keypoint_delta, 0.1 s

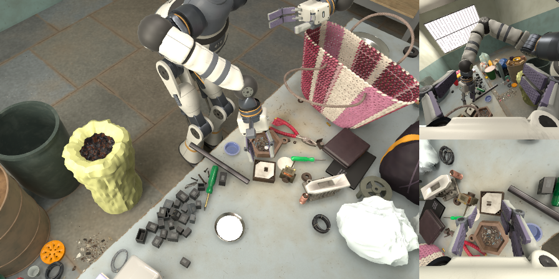R 167 879 563, 28 90 -33, -94 32 8, 50. L 220 637 858, -87 7 -48, -43 37 82, 120. Camera 975, 1 82 57, 100 -1 0

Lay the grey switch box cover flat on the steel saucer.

R525510491445522503492494502 L500500500
